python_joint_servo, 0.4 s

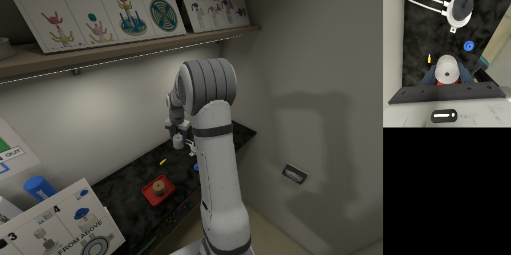R joints 6 24 103 0 53 -141, 572 -55 186, 0 0 -100, -71 -70 0, 54. Torso joints 541. Base. Camera 3 116 726, 73 -31 -61, -39 -92 0
arm.servo_j([0.108, 0.417, 1.800, 0.004, 0.925, -2.459])
arm.gripper.move(0.054)
torso.move(0.541)
base.move(0.000, 0.000, 0.000)

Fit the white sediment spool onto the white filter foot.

arm.servo_j([0.262, 0.509, 1.561, 0.009, 1.075, -2.720])
arm.gripper.move(0.048)
